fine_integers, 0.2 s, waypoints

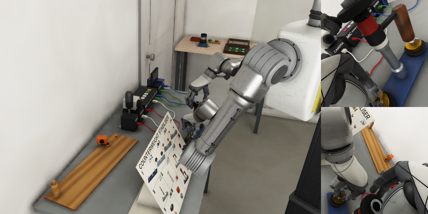R 518 -6 1008, 2 -1 -100, 32 95 -1, 57, tips 13 14 134, 26 87 136, 7 88 136, -11 44 68. L 486 62 871, 0 -1 -100, -100 6 0, 2, tips 16 -37 135, 20 -62 136, 7 -48 68, -11 -46 60. Base. Camera -338 1028 1703, 65 -59 -48, -66 -75 3
51785,-589,100820,5061,30832,-123,5742,1254,1380,13414,2594,8730,13587,688,8756,13589,-1070,4406,6819,48611,6191,87074,21455,-22846,141,151,1635,-3749,13463,2025,-6191,13558,714,-4848,6766,-1085,-4622,6032,0,0,0

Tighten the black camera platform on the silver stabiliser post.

51950,-604,100904,-1897,31323,-52,5681,1257,1404,13415,2592,8770,13588,689,8739,13589,-1072,4343,7111,48573,6331,85947,21513,-22830,85,0,1834,-6043,12661,2065,-4301,12756,712,-4837,6770,-1082,-4605,6057,-1,-22,-4
